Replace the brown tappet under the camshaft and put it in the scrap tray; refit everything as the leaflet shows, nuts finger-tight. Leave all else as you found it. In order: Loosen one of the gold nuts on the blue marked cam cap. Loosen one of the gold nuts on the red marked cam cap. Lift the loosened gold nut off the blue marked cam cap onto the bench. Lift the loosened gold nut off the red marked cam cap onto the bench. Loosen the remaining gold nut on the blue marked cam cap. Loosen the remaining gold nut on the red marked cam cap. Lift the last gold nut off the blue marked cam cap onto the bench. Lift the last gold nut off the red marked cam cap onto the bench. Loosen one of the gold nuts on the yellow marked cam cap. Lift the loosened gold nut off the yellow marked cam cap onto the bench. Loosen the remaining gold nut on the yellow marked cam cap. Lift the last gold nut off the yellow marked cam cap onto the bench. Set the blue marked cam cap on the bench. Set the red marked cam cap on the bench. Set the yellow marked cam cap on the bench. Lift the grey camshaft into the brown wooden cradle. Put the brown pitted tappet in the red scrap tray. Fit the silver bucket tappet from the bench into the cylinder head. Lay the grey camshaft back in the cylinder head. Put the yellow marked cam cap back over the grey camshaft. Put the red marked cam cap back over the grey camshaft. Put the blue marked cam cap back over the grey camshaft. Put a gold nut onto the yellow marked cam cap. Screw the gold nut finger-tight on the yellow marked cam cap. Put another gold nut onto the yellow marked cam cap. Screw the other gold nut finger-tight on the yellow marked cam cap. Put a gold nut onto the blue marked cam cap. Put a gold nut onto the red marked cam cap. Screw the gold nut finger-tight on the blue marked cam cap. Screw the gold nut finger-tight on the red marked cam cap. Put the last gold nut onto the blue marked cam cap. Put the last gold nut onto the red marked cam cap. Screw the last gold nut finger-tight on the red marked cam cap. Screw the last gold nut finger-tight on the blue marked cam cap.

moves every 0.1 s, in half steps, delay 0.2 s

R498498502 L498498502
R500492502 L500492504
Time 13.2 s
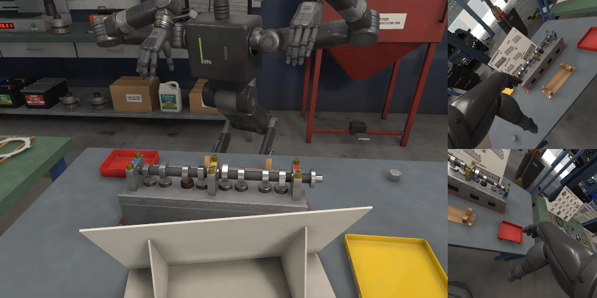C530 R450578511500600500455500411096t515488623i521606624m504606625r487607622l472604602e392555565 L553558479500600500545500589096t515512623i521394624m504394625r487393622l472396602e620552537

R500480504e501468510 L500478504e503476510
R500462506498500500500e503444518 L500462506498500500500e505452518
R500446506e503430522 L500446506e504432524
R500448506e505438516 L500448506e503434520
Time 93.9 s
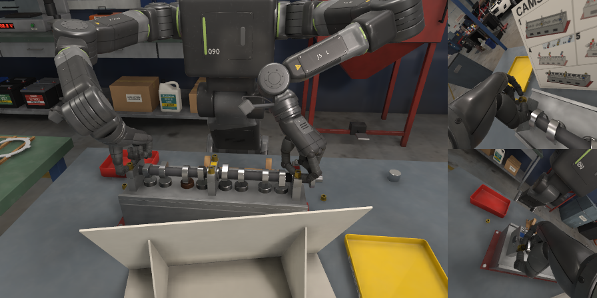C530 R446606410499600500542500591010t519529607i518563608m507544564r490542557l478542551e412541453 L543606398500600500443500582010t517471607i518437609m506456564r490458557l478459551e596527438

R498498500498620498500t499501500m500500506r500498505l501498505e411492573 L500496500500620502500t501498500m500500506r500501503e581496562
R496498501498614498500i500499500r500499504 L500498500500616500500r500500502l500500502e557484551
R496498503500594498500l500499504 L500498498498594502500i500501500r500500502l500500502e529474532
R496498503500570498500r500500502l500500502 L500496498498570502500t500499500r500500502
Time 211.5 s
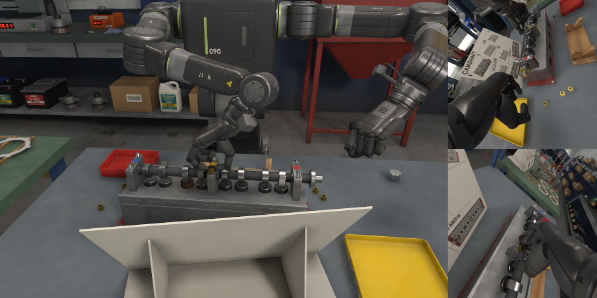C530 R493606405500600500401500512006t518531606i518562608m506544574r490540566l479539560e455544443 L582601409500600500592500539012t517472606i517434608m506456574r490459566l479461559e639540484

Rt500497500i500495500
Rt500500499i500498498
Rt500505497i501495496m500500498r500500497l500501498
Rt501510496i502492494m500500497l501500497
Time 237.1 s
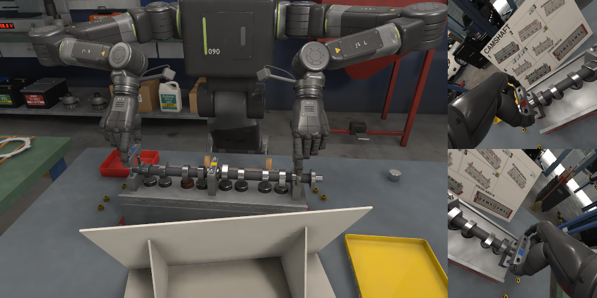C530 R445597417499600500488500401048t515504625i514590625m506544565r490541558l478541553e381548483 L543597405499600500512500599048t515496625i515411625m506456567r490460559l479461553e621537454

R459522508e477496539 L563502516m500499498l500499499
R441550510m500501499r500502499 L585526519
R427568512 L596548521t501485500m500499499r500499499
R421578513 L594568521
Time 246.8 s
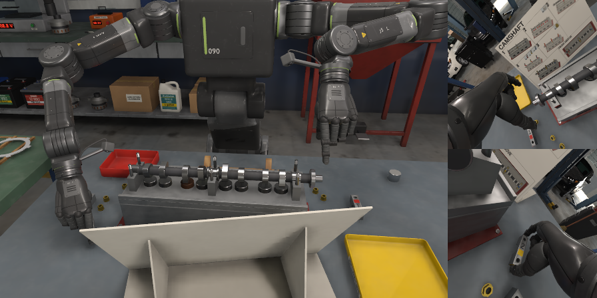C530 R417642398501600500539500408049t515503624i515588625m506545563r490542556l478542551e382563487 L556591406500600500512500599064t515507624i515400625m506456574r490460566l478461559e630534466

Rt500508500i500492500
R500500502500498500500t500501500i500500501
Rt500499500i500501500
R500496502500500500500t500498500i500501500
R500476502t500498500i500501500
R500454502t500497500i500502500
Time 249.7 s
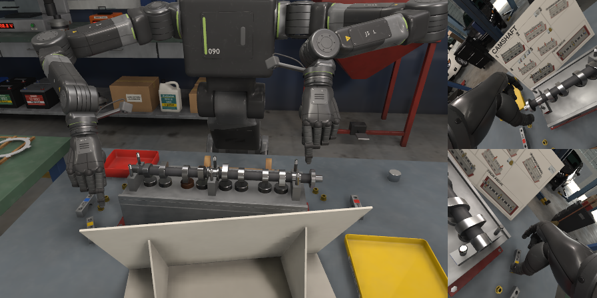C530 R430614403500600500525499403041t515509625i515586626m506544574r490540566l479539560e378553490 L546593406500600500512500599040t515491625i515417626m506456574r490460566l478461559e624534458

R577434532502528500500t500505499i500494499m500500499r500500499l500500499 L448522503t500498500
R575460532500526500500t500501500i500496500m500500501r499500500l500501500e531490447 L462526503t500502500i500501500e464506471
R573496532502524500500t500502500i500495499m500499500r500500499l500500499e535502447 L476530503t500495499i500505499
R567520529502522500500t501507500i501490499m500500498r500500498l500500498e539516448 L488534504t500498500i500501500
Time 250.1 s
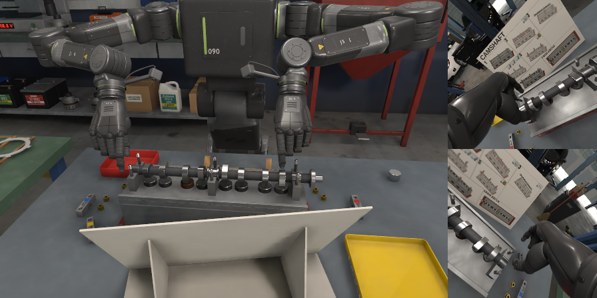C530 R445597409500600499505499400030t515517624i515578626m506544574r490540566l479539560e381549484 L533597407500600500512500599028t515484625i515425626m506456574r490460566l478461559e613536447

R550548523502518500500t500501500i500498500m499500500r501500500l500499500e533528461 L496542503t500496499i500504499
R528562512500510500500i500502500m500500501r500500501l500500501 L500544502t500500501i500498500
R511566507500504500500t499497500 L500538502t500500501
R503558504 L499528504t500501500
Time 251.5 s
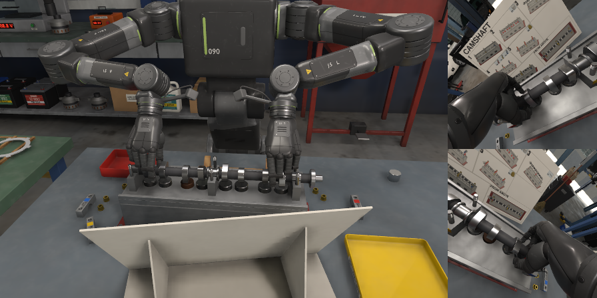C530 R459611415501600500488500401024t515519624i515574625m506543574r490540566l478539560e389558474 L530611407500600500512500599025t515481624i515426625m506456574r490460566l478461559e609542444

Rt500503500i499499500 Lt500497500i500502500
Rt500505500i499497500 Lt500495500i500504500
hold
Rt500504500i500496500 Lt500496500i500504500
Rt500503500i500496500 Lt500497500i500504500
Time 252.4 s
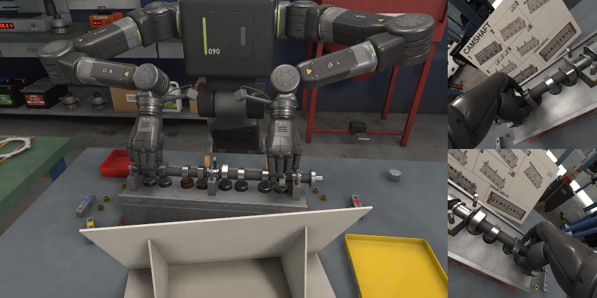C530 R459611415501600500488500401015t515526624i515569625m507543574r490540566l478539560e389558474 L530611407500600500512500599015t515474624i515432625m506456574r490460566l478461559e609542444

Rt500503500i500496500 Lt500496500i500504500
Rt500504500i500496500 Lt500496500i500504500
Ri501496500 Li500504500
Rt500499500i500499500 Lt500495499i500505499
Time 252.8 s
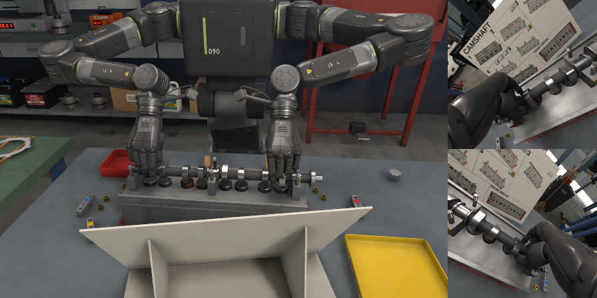C530 R459611415501600500488500401009t515529624i515565625m507543574r490540566l478539560e389558474 L530611407500600500512500599009t515470624i515436625m506456574r490460566l478461559e609542444

Rt501511496i502488496m500500498r500500499l501500499 Lt502482494i503518494m500500498r500499498l501500498
Rt502524491i504476490m500500497r500500497l501500497 Lt503470487i505529486m500500497r500500497
Rt504533485i506468484 Lt503468485i506532484m500500497l501500497
Rm500500497r500500497 Lt504467485i506532484m500500497r500500497
Rm500500497r500500497l501500497 Lm500500497r500500497l500500498
R502490502m500500497 L500490502m500500497l500500498
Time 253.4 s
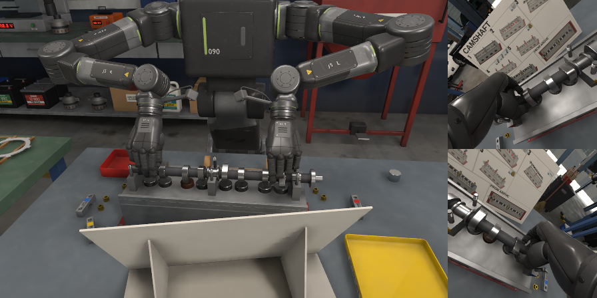C530 R459612415501600500488500401005t515533623i516561624m507544572r490540564l479539557e389558474 L530612407500600501512499599004t516467624i517439625m507456571r490460563l479461557e609542444

R502474502m500500497r500500497 L502474502i506531485m500500497r500500497l500500498
R502452502500500502500m500500497r500500497l500500498 L502454502498500498500
R501426504 L501426504498500498500m500500497r500499497l500499498
R501414508m500500497r500501497l500501498e497456492 L501404508e507452507
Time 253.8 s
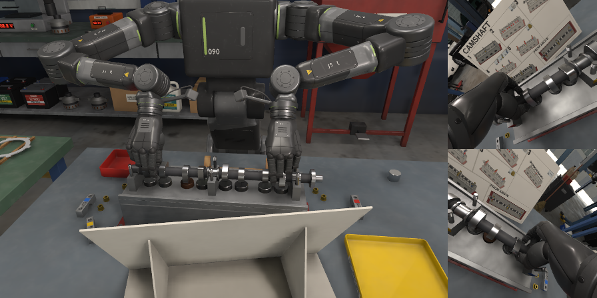C530 R459611415501600500488501401004t516533623i516561624m507544569r490540561l479539555e389558474 L530611407500600501512499599005t515467624i515439625m507456568r491460560l479460555e610542444

R507418519504500499500e497468494 L507412519506500499500e510454511
R513438533512500498500m500500497l500501499e503468490 L513436533512502498500m500499498r499499498l500499498e514464512
R521466554522500497500e508478487 L521468554522500497500e517478520
R530486571528500496500m500501498r499501499l500501499e510484484 L528486571528500496500e525486521
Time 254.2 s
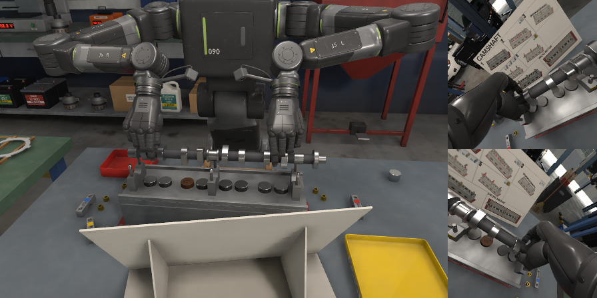C530 R459597416500600501488501401004t516533623i516561624m507544565r490540558l479540552e389551473 L531597408501600501512499599005t516467624i516439625m507456565r491459558l479460553e611535445

R536496588534500495500e514496484 L536496586534500495500m500500499r500498499e526492527
R537502594536500495500e518498481 L537502592534500495500e532496526
R535518590532500498500i505470485r500502499l500501499 L535514590532500496500e528506524
R530536583528498498500 L530534585528500496500e525518521
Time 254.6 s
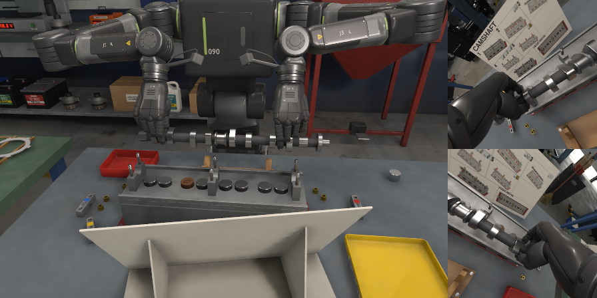C530 R464594430502598518488519402005t516533623i516561624m507545563r490541557l478541551e391549470 L536594421503598519512481597005t516467624i516439625m507455563r490458556l478459551e616532450

R525556577522498497500 L525554577524500497500e519524518
R520570570518500498500 L520570570518500498500e516528512
R517578568516500498500 L517576566514500498500
R515580565514500498500 L515578565514500498500
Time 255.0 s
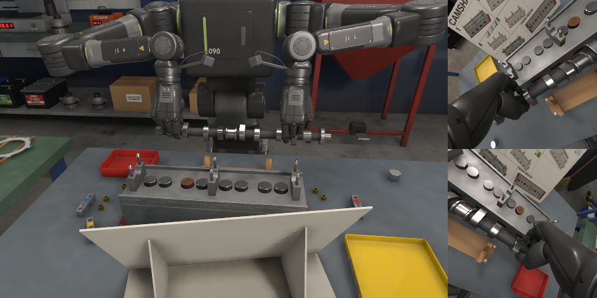C530 R471601447504593537489537408004t516533623i516561625m507545563r490543556l478542550e394552468 L542602439505593537511463592005t516467624i516438625m507455563r490457556l478459551e621535454

R513584551510500499500 L513582551510500499500
R509588533 L509588535506500499500
R504584516502500500500e504542518 L504582516
R499570506e502530516 L499568506t503469485i506533483
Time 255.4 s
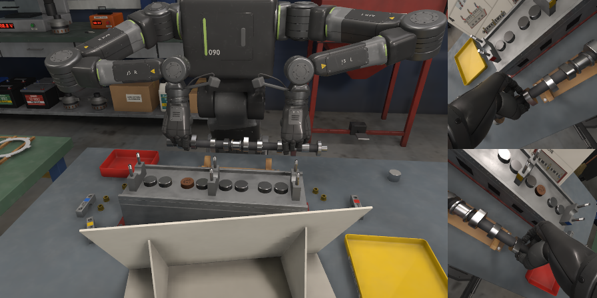C530 R474618460505589546489546412004t516534623i517561625m507545563r490543556l478542550e395564469 L546618451506589546511454588004t516466624i516438625m507455563r490457556l478459551e622543455

R498548502500500498500e502520512 L498544500
R498530502e501514508 L498528502500500500500
R498510502e501506504 L498508502
L498498502
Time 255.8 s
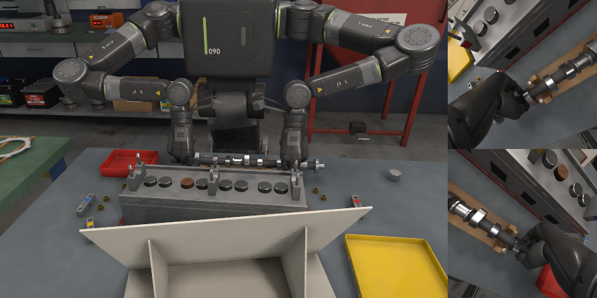C530 R475634462505588547489547413004t516534623i517562625m507545563r490543556l478542550e396571472 L546634453506588547511453587004t515466624i516438625m507455563r490457556l478459551e620551454

hold
hold
R498502502t502522491i503476490 L500502502t503476490i505525489
Rt501508498i501492498 Lt501492497i501509497
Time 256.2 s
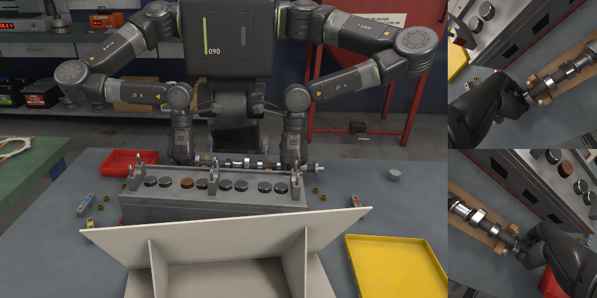C530 R475636462505588547489547412004t516534623i517561625m507545563r490543556l478542550e396572473 L546636453506588547511453587004t515466624i516439625m507455563r490457556l478459551e620552454

Rt500499500i499501500 Lt500501500i500499500
Rt499499500i495503500 Lt500502500i500498500
Rt499498500i498503500 Lt500502500i500497500
R500496500t500498500i499502500 L500496498t500502500i500497500
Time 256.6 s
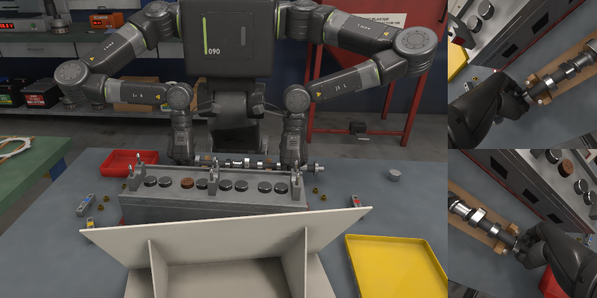C530 R475636462505588546489547412006t516533623i518562625m507545563r490543556l478542550e396572473 L546636453506588547511453588006t515467624i515438625m507455563r490457556l478459551e620552454

R499486494t500493500i499506500m500500502r500499501l500499501 L497480490t500507500i500494500m500500502r500501501l500501501
R498472486t500486500i499512500m500500503r500499502l501497503 L498462482t500513500i500489500r500501502l501502503
R497456476498500500500t499486501i498515500m500498508r500498506l500499504 L509452481498504500500t500518500i500487500m500502507r500502506l500502505
R498442468496500501500t499490501i499510500m500498508r500499504l501498504 L526456484494508501500t500512500m500502508r500501504
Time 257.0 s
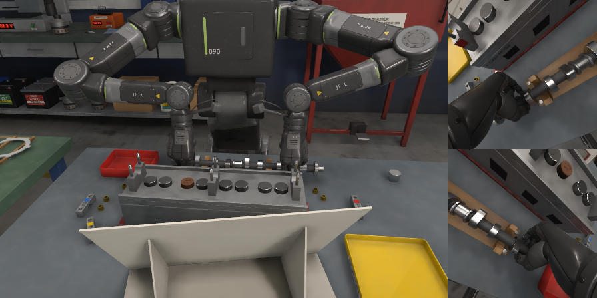C530 R475635461505588547489547412013t516528623i517567625m507545563r490542556l478542551e396572473 L546634452506588547511453588013t515472624i515433625m507455564r490458556l478459551e620552454

R500432456490500501500i499504500m499499507r500497504l500499505e503458477 L559460490490516501500t500505500m500501507r500503504l500500502e557466565
R503430451486500502500m499501504r500499505 L588466496486524504500m499499505r500502503l501500502e577466606
R505430445482500502500t500499500l500500504 L611474501482530504500t500499501r500502503
R504432443482500502500l501500502 L620480506481534507500r500500502
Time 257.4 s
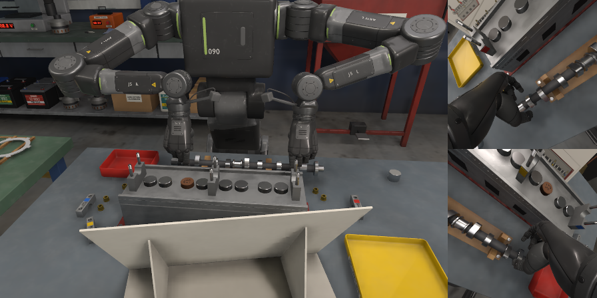C530 R474624453505590543489543410030t515516624i515579625m506543572r490540562l478539556e396566470 L554626449509590542518457589031t515486624i515422625m507457572r490460561l478461556e626546460

R505440437478500503500m500500501 L624490507479536507500m500500501r500500502l500500502
R505452433476500503500r500500501 L624496507479536509500r500499501
R504466427474500504500 L626504505481534509500r500499501l500500502
R503474421474500504500 L624504503481534511500r500499501
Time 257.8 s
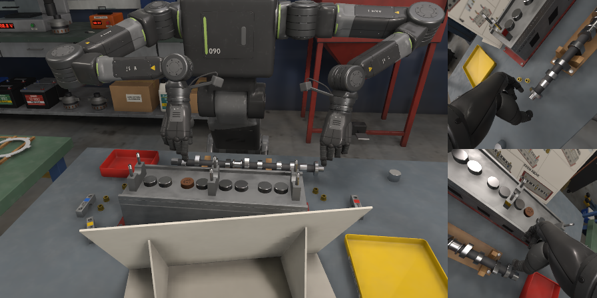C530 R476611441503595530488530405031t515515624i515579625m506544574r490540565l479539559e398559465 L578623449512596527540471587031t515485625i515422625m506456574r490461564l479461558e642543494

R504480423476500503500e514486484 L617504502483534510500
R504484427476500503500e514486484 L611502501483532510500
R503488437478500503500 L607504499485530510500
R503492445480500501500 L609506501487530512500
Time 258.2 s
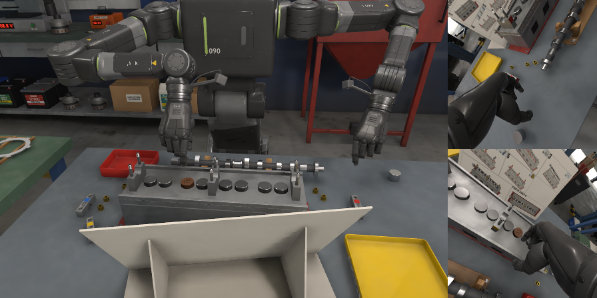C530 R477606425501599514488514402031t515515624i515579625m506544574r490540566l479539559e401556462 L602624449509599512560485578031t515485625i515421625m506456574r490460565l479461559e643540523

R502498455484500500500 L601506500487530512500
R500508470490500501500 L579510499489524512500
R500516482494500501500 L553520501493518507500
R497522492 L526528500496510503500
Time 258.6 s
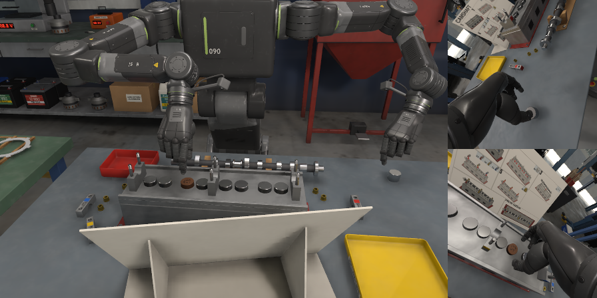C530 R478605415500600502488502401031t515515624i515579625m506544574r490540566l479539559e403555460 L623626449502600502575497566031t515485625i515421625m506456574r490460566l479461559e641542530

R498522498 L508526499
L498516500
hold
hold
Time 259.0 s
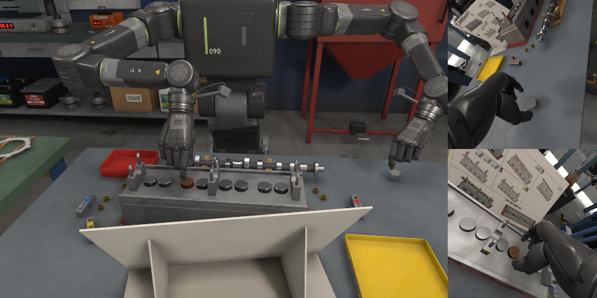C530 R478610413500600500488500401031t515515624i515579625m506544574r490540566l479539559e404557460 L628631449500600500579500561031t515485625i515421625m506456574r490460566l479461559e642545528

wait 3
R496500499 L496496499
R495500497
L496498499
hold
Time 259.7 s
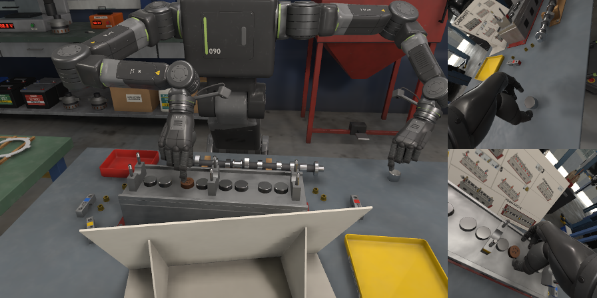C530 R478610413500600500488500401031t515515624i515579625m506544574r490540566l479539559e404558460 L628631449500600500579500561031t515485625i515421625m506456574r490460566l479461559e642545528

L498498498
hold
R498508500 L498506498
R498526502 L500524498
R498540502e504514501 L500536498
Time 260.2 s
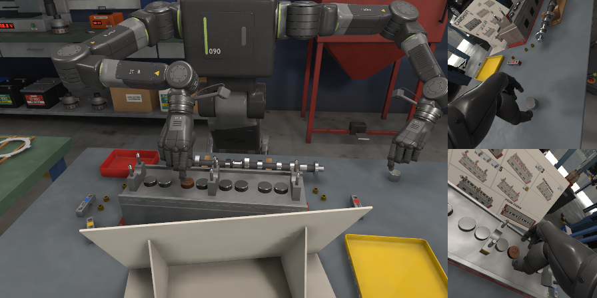C530 R478610413500600500488500401031t515515624i515579625m506544574r490540566l479539559e404558460 L628631449500600500579500561031t515485625i515421625m506456574r490460566l479461559e642545528

R498536500 L500534498e502512484
R498524498 L500524500e501512490
hold
hold
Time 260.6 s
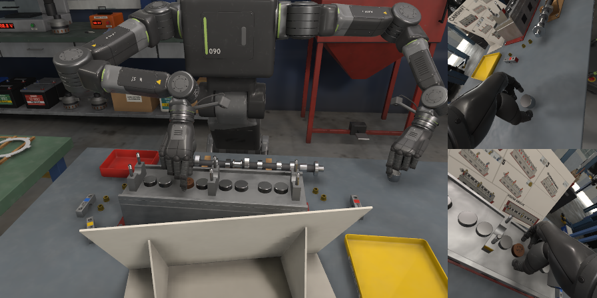C530 R478616413499600500488500401031t515515624i515579625m506544574r490540566l479539559e404560461 L628638449500600500579500561031t515485625i515421625m506456574r490460566l479461559e642546524

hold
Rt500505500i500495500 Lt500495500i500504501
hold
Lt500495499i500505500
Rt500504500i500495500 Lt500495500i500506500
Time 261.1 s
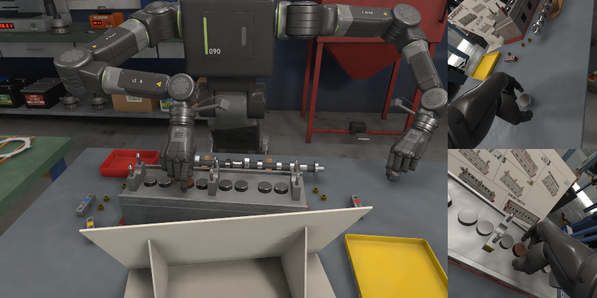C530 R478617413500600500488500401030t515516624i515578625m506544574r490540566l479539559e404561461 L628639449500600500579500561030t515484625i515422625m506456574r490460566l479461559e642547524

Rt500504500 Lt500496500i500506500
Rt500504500i500495500 Lt500497500
Rt500504500i500495500 Lt500496500i500506500
Rt500504500 Lt500496500i500507500
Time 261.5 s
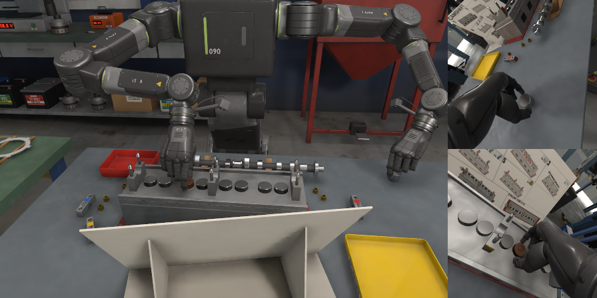C530 R478617413500600500488500401023t515520624i515573625m506544574r490540566l479539559e404561461 L628639449500600500579500561021t515478624i516428626m506456574r490460566l479461559e642547524

Rt500504500i500495500 Lt500499500i500503499
Rt500502499i500497499 Lt500494499i500507498m500500499
Rt500508498i501492498m500500498r500501498l500501499 Lt501488497i501512496m500500497r500500497l500500497
Rt501513497i502487497m500500497r500500497l500500497 Lt501484496i502514496l501500497
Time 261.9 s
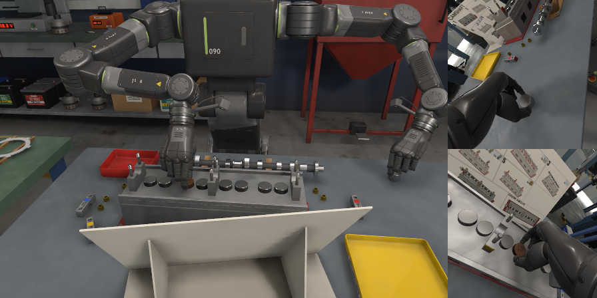C530 R478617413500600500488500401017t515524625i515570626m506544574r490540566l479539559e404561461 L628639449500600500579500561017t515476625i515432626m506456574r490460566l479461559e642547524

Rt501514497i502486497l501500497 Lt501485496i502514496m500500497
Rt501514497m500500497r500500497l501500497 L498498500500498500500t501485496i502515496m500500497r500500497l501499498
R498496500i501486496m500500497r500500497l501501498 L498488500m500500497l501499498
R498486500m500500497l500500498 L498468500m500500497r500500497l500500498
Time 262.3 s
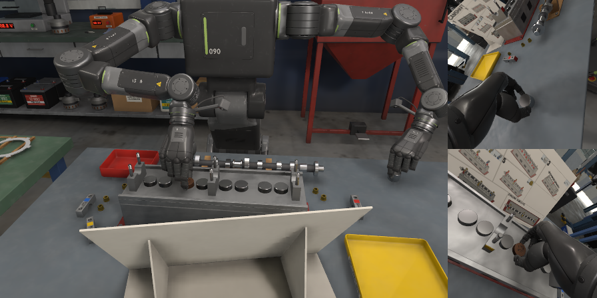C530 R478617413500600500488500401016t515525624i516568625m506544572r490540563l479539557e404561461 L628639449500600500579500561016t515475624i515433625m506456571r490460563l479461557e642547524

R498472500m500500497r500500497l500500498 L494452499m500500497r500500497l500500498
R498462500 L488450498
R496462501t501514496m500500497r500501497l500501498 L467454492500496500500m500500497r500499497l500499498
R494470503500498500500 L433458485500490502500
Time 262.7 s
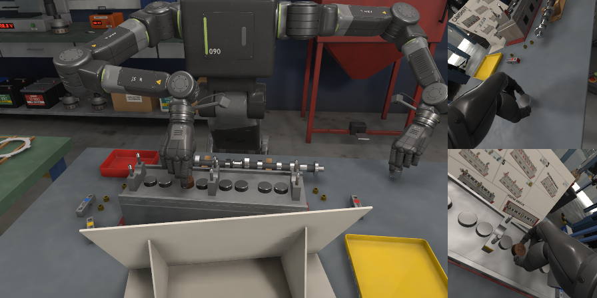C530 R478615413500600500488500401016t515525624i515568625m506544568r490540560l479539554e404560461 L628634449500600500578500562016t515475624i515433625m506456568r491460560l479460554e642546527

R489476510500494500500m500500497l500501498 L402458477500486500500m500500497l500499498
R480482519500488500500r499501499 L383460474500484500500m500499498r499499499
R470486530502482498500 L375460471500482500500e505482465
R457492542502474500500m500501499r500501499l500501499e442482548 L373462471500482502500e508490455
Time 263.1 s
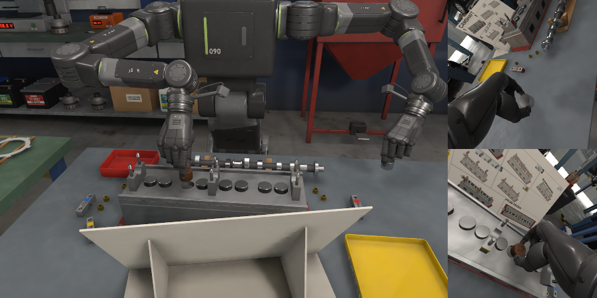C530 R477609414499600500490500401016t515525624i515568625m506544565r490541558l479540552e403557461 L617626446500600500575500566016t515475624i515433625m506456565r491459557l479459552e642542528

R451494551500470500500 L373460471500480502500r500498499l500499499e506500441
R445494556500466500500 L373460471500480500500e508506428
R443500558500466498500r499501499 L375462473500480500500
R443502558500464498500 L375460471498480500500
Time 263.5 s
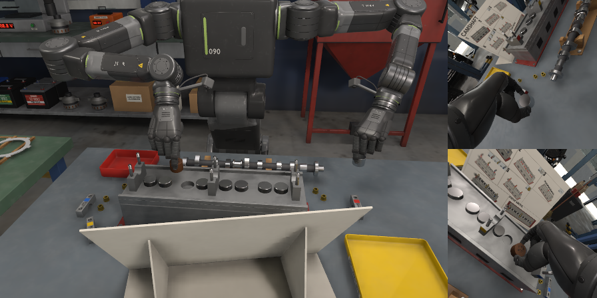C530 R471607420500600500503500400016t515525624i515568625m506544563r490541557l478541551e392554470 L595619441500600500568500574016t515475624i515433625m506455563r490459557l478459551e643540519

R444508560500464500500 L375460469498480500500
R445512558502466500500 L373460469500480500500
R445518556502466500500 L375462469500480502500
R445518556502466500500 L375462469500480502500e431498336
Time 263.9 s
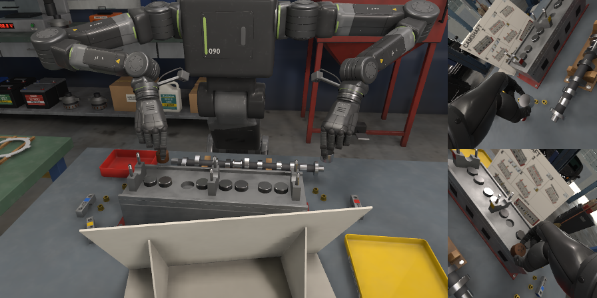C530 R460607431500600499527499404016t515525624i515568625m506545563r490542556l478542551e379551488 L570612435500600500558500582016t515475624i515433625m506455563r490457556l478458551e643542498

R445520556500466500500 L375462471500480500500e409490335
R445520558500466500500 L375462471500480500500e392486345
R445522558500464500500 L373462471498480500500e378486359
R445520558500464500500 L375462473498480500500
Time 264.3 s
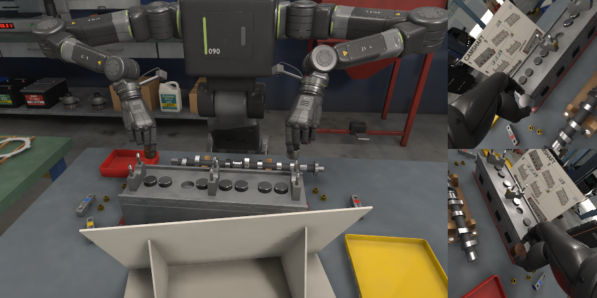C530 R448611444500600500551500414016t515525624i515568625m506545563r489542556l478542551e371547508 L543604428500600500545500589016t515475624i515433625m506455563r490457556l478458551e631542466

R447518556500466500500 L375462473500482500500
R447518556502466500500 L375462473500482500500
R449518555500466500500 L377464472500482500500e360480434
R449518555500466500500 L385472473500482500500e362484452
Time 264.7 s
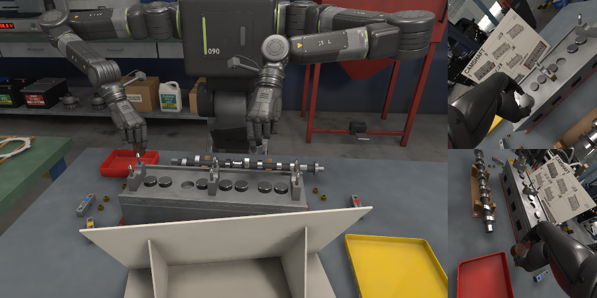C530 R437615456500600500570500428016t515525624i515568625m506545563r489542556l478542551e369543526 L518597422500600500533500595016t515475624i515433625m506455563r490457556l478458551e605539441

R455520553500468500500 L392490475498484502500e376494467
R464520543500472500500 L402520479498486502500e388514479
R474518532500478500500 L414544479498486500500e399528488
R483520521 L427566482500488500500t500485496m500500499e408540494
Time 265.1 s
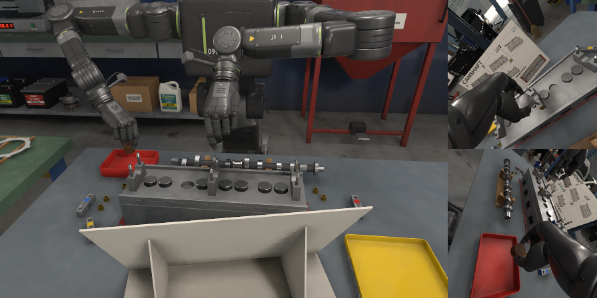C530 R426620466500600500584500445016t515525624i515568625m506545563r489542556l478542551e370541539 L494592417500600500521500598016t515475624i515433625m506455563r490457556l478458551e578537430

R493524511502494500500 L446572487500492500500e431544499
R501522504 L471562492e460538501
R502518502 L492540497e484524502
L504520499
